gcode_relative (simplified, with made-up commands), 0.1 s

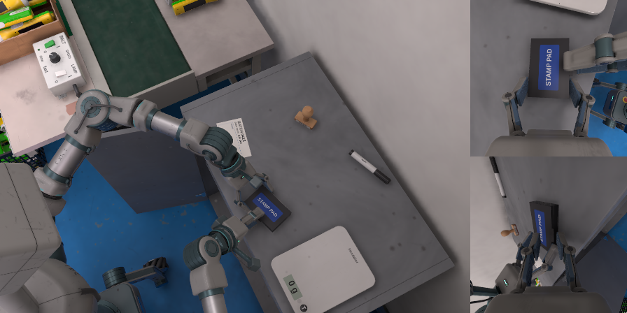R 623 10 457, 72 27 -65, -61 -22 -76, 30. L 658 59 439, 28 -55 -79, -94 -33 -10, 72. Base. Camera 493 -246 1554, 13 37 -92, 91 -41 -3

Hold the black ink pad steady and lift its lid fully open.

T2 G91 G1 X0.0 Y0.0 Z0.0 A0.0 B0.0 C0.0 S62.2
